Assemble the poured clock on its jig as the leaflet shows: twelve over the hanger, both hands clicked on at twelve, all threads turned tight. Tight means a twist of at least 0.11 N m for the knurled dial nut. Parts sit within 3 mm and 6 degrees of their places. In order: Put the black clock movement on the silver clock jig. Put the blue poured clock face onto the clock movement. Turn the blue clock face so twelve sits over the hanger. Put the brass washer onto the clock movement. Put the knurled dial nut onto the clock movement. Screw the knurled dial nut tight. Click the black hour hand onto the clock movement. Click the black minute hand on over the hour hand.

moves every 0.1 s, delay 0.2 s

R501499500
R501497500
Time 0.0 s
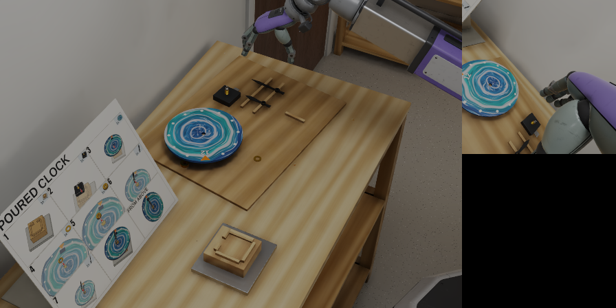C545 R523784619500600500403500526093t515490622i521603619m504605623r487605619l472601598e573742605

R501491500e500492500
R501483500e500484500
R501476500e500477500
R501473500e500474500
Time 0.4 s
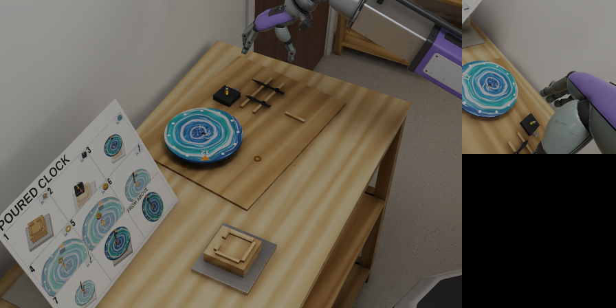C545 R523782619500600500403500526093t515490622i521603619m504605623r487605619l472601598e573740605

R501474500e500475500
R501476500e500477500
R501478500e500479500
R501479500e500480500
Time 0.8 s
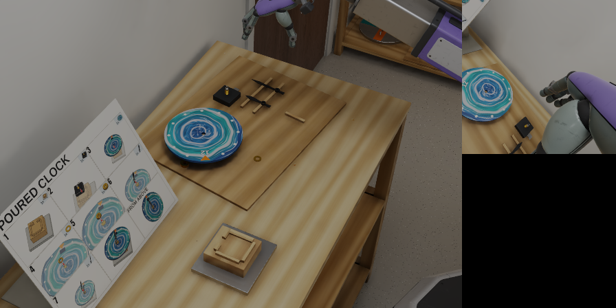C545 R523771619500600500403500526093t515490622i521603619m504605623r487605619l472601598e573730605

R501478500e500479500
R501479501e500479500
R501484501e500484500
R501492500
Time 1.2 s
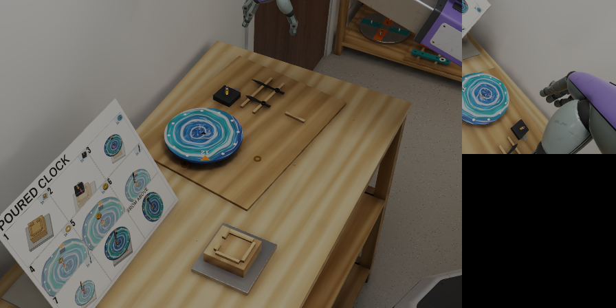C545 R523762619500600500403500526093t515490622i521603619m504605623r487605619l472601598e573721605

hold
hold
hold
hold
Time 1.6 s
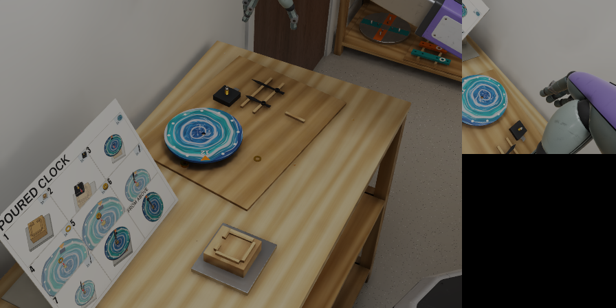C545 R523759619500600500403500526093t515490622i521603619m504605623r487605619l472601598e573717605

hold
B504507500
B510521500
B517534500
B521541499
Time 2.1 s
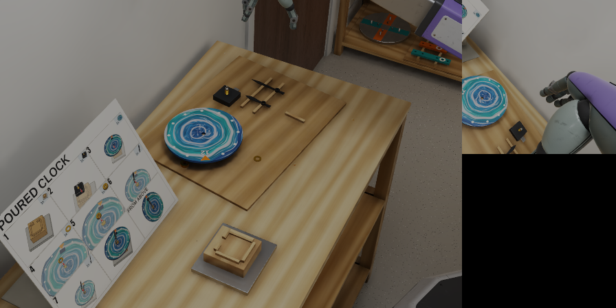C545 R522759618500600500403500526093t515490622i521603619m504605623r487605619l472601598e572717604

B521543499
B518538500
B513526500
B506512500
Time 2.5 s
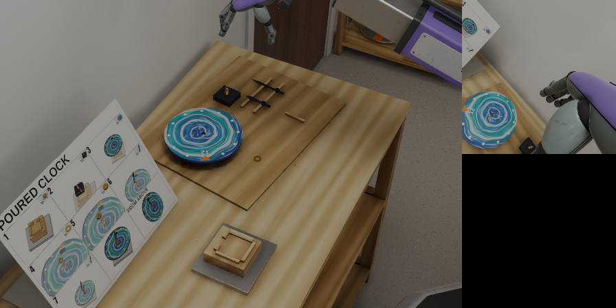C545 R509759602500600500403500526093t515490622i521603619m504605623r487605619l472601598e560717590

hold
hold
hold
hold
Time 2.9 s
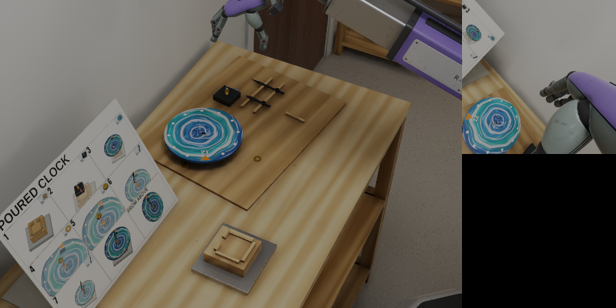C545 R506759599500600500403500526093t515490622i521603619m504605623r487605619l472601598e555717584

hold
hold
R501504505500501500500t500502500i500499501m500498500r500498500l500499501
R500511511500502500500t500505500i500496501m500495500r500495500l500497502
